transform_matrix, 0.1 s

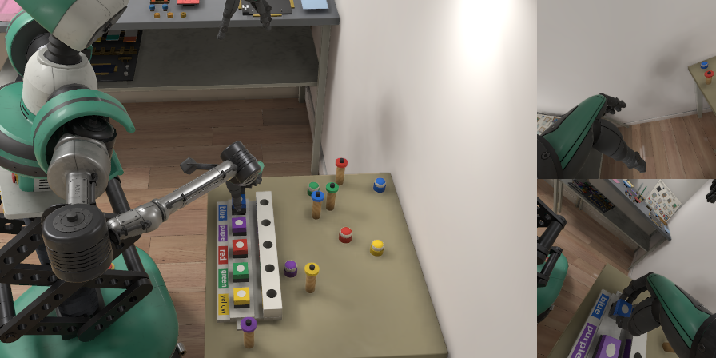R 369 -304 51, 0 1 -100, 43 90 1, 25, tips 14 25 125, 24 64 126, 6 65 125, -10 43 56, -22 42 51. L 513 -16 287, 0 0 -100, -100 0 0, 96, tips 15 12 123, 21 -106 124, 4 -106 125, -13 -107 122, -28 -104 102. Base. Camera 27 -1178 960, 32 67 -67, 91 -42 1
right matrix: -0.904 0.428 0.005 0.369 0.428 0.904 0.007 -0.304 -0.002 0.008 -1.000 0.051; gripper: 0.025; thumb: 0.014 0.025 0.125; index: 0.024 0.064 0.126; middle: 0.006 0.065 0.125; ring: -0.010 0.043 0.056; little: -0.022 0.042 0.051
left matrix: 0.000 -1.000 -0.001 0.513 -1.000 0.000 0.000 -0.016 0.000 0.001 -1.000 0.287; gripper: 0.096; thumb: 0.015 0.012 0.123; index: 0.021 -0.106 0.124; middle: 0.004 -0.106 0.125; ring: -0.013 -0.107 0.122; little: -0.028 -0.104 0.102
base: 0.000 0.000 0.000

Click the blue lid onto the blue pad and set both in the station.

right matrix: -0.898 0.439 0.005 0.367 0.439 0.898 0.006 -0.305 -0.001 0.008 -1.000 0.043; gripper: 0.010; thumb: 0.017 0.049 0.118; index: 0.022 0.053 0.123; middle: 0.006 0.054 0.121; ring: -0.010 0.044 0.056
